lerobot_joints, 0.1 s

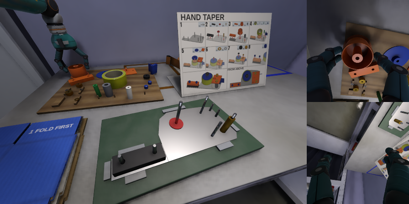R joints 96 86 -66 141 93 -91 8, 344 -250 275, 32 -12 -94, 35 94 0, 126, tips 0 -75 146, 12 74 147, -12 74 147. L joints 52 72 -48 45 -92 80 -63, 456 631 52, 1 -1 -100, 71 -70 1, 77, tips 0 48 146, 12 -45 147, -12 -47 147. Torso joints 487. Base. Head 28 40. Camera 183 40 254, 68 36 -64, 47 -88 0
{"right_j1.pos": 96.2, "right_j2.pos": 85.9, "right_j3.pos": -66.2, "right_j4.pos": 141.1, "right_j5.pos": 92.8, "right_j6.pos": -90.9, "right_j7.pos": 7.9, "right_grip.pos": 100, "right_thumb_x.pos": 0.0, "right_thumb_y.pos": -74.9, "right_thumb_z.pos": 145.6, "right_index_x.pos": 11.5, "right_index_y.pos": 73.6, "right_index_z.pos": 146.7, "right_middle_x.pos": -11.5, "right_middle_y.pos": 73.6, "right_middle_z.pos": 146.7, "left_j1.pos": 52.0, "left_j2.pos": 72.4, "left_j3.pos": -48.2, "left_j4.pos": 45.3, "left_j5.pos": -91.8, "left_j6.pos": 80.2, "left_j7.pos": -62.8, "left_grip.pos": 61, "left_thumb_x.pos": 0.0, "left_thumb_y.pos": 47.7, "left_thumb_z.pos": 145.9, "left_index_x.pos": 11.5, "left_index_y.pos": -45.0, "left_index_z.pos": 146.5, "left_middle_x.pos": -11.5, "left_middle_y.pos": -47.0, "left_middle_z.pos": 146.9, "t1.pos": 486.9, "forward.pos": 0.0, "left.pos": 0.0, "turn_left.pos": 0.0, "pan.pos": 27.9, "tilt.pos": 39.9}

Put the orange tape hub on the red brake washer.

{"right_j1.pos": 96.2, "right_j2.pos": 85.9, "right_j3.pos": -66.2, "right_j4.pos": 141.1, "right_j5.pos": 92.8, "right_j6.pos": -90.9, "right_j7.pos": 7.9, "right_grip.pos": 100, "right_thumb_x.pos": 0.0, "right_thumb_y.pos": -74.9, "right_thumb_z.pos": 145.6, "right_index_x.pos": 11.5, "right_index_y.pos": 73.6, "right_index_z.pos": 146.8, "right_middle_x.pos": -11.5, "right_middle_y.pos": 73.6, "right_middle_z.pos": 146.8, "left_j1.pos": 52.0, "left_j2.pos": 72.4, "left_j3.pos": -48.2, "left_j4.pos": 45.3, "left_j5.pos": -91.8, "left_j6.pos": 80.2, "left_j7.pos": -62.8, "left_grip.pos": 56, "left_thumb_x.pos": 0.0, "left_thumb_y.pos": 45.7, "left_thumb_z.pos": 145.9, "left_index_x.pos": 11.5, "left_index_y.pos": -40.0, "left_index_z.pos": 146.5, "left_middle_x.pos": -11.5, "left_middle_y.pos": -43.0, "left_middle_z.pos": 146.9, "t1.pos": 486.9, "forward.pos": 0.0, "left.pos": 0.0, "turn_left.pos": 0.0, "pan.pos": 27.9, "tilt.pos": 39.9}
